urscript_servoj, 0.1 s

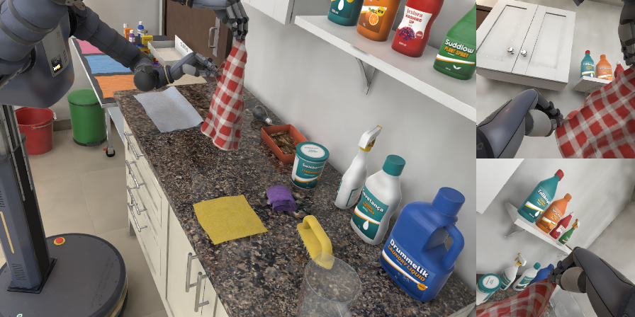R joints 136 20 -114 99 58 -77 94, 628 -75 1214, 56 -15 -82, 80 -15 58, 0, tips 14 49 124, 23 49 125, 4 51 127, -13 46 122, -27 49 110. L joints 42 31 -68 123 -54 -84 118, 565 93 1036, 96 -23 -18, -29 -59 -76, 0, tips 15 -44 124, 22 -53 126, 4 -49 125, -13 -47 122, -27 -49 109. Torso joints 813. Base. Camera 600 -1069 1509, 6 83 -56, 99 1 12
servoj([2.3739, 0.3492, -1.9815, 1.7311, 1.0146, -1.3472, 1.6333]) # right
rq_move(255) # right
set_thumb([0.014, 0.049, 0.124]) # right
set_index([0.023, 0.049, 0.125]) # right
set_middle([0.004, 0.051, 0.127]) # right
set_ring([-0.013, 0.046, 0.122]) # right
set_little([-0.027, 0.049, 0.110]) # right
servoj([0.7402, 0.5480, -1.1849, 2.1381, -0.9484, -1.4677, 2.0562]) # left
rq_move(255) # left
set_thumb([0.015, -0.044, 0.124]) # left
set_index([0.022, -0.053, 0.126]) # left
set_middle([0.004, -0.049, 0.125]) # left
set_ring([-0.013, -0.047, 0.122]) # left
set_little([-0.027, -0.049, 0.109]) # left
set_torso([0.813])
set_base([0.000, 0.000, 0.0000])

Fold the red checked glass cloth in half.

servoj([2.3608, 0.3983, -1.9814, 1.7747, 0.9941, -1.2929, 1.6061]) # right
set_thumb([0.020, 0.081, 0.106]) # right
set_index([0.018, 0.029, 0.115]) # right
set_middle([0.005, 0.036, 0.119]) # right
set_little([-0.028, 0.050, 0.110]) # right
servoj([0.7573, 0.5860, -1.1568, 2.2129, -0.8246, -1.4780, 1.9416]) # left
rq_move(254) # left
set_thumb([0.019, -0.078, 0.105]) # left
set_index([0.019, -0.029, 0.115]) # left
set_middle([0.005, -0.040, 0.120]) # left
set_ring([-0.013, -0.048, 0.122]) # left
